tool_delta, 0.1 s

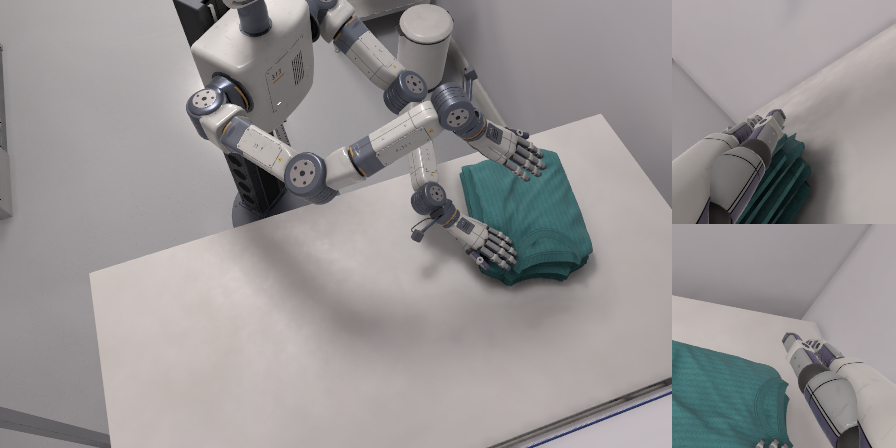R 314 993 680, 8 99 12, 96 -5 -28, 29, tips 56 104 74, 27 143 96, 4 154 102, -18 145 97, -40 123 85. L 336 1325 579, 37 90 -24, -73 45 52, 29, tips 55 -104 74, 27 -144 97, 5 -152 103, -17 -144 99, -40 -122 86. Base. Camera 1333, -3 89 46, 100 4 0

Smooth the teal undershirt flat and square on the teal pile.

R499501501500500500501t500500500i500500500m500499501r500499500l500500500 L501504507497501500499t500500500i500500499m500502501r501503503l501503503 B500500500
